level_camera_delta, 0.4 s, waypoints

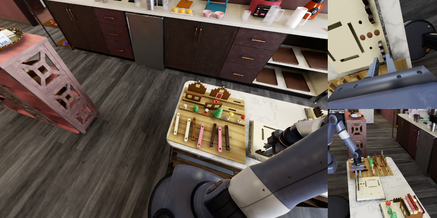R 523 663 208, 0 100 0, -38 0 -92, 22. Base. Camera 752, 0 82 57, 100 0 0

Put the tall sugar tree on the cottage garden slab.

R418458610499528500542 B500500500
